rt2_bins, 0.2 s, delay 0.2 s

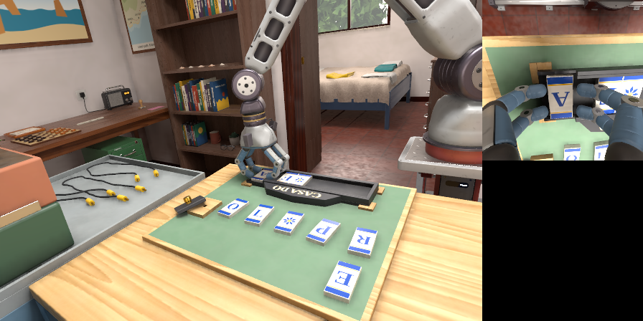R 570 -427 22, 1 8 -100, 1 100 8, 40, tips 18 -29 130, 18 27 130, -18 28 129, -18 -30 130. Base. Camera 1200 -4 369, -73 -58 -36, -58 81 -12

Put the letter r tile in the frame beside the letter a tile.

0 128 145 128 129 128 128 170 128 128 129 128 128 129 128 128 128 128 128 129 128 128 128
